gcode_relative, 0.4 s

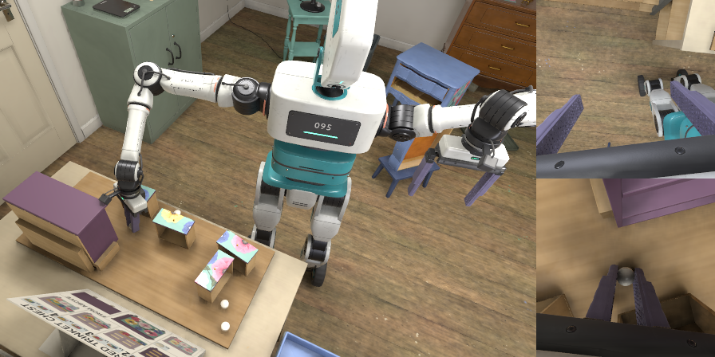R 337 -571 33, 13 -9 -99, -60 -80 0, 23. L 340 300 467, 0 0 -100, 0 -100 0, 128. Base. Camera 944 -82 1106, -65 -4 -75, -16 98 8

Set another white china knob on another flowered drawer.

T1 G91 G1 X1.2 Y25.5 Z-0.4 A0.0 B0.0 C0.0 S0.0
